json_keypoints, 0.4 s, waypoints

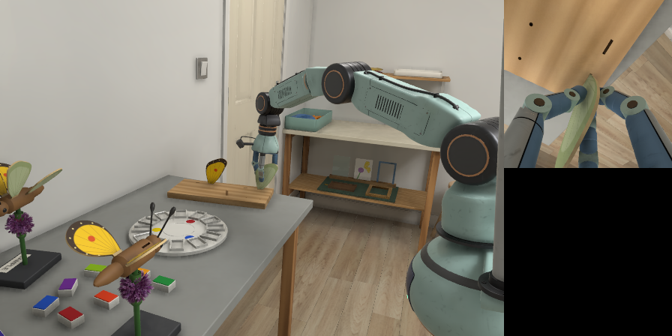R 614 -293 865, 4 4 -100, 30 -95 -3, 1, tips 0 -10 147, 6 5 147, -7 5 146. Base. Camera -30 902 1299, 48 -83 -29, -86 -51 4
{"arm": {"points": [608.3, -297.8, 984.6, 610.5, -283.1, 865.1, 616.8, -302.8, 864.6], "thumb": [0.0, -9.8, 147.1], "index": [5.6, 4.6, 146.6], "middle": [-6.6, 4.7, 146.5]}, "base": [0.0, 0.0, 0.000]}

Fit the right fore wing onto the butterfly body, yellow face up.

{"arm": {"points": [606.9, -295.2, 1008.6, 609.3, -280.8, 889.1, 615.3, -299.9, 888.6], "thumb": [0.0, 2.2, 140.8], "index": [-7.5, -5.4, 137.7], "middle": [6.6, -3.4, 138.2]}}
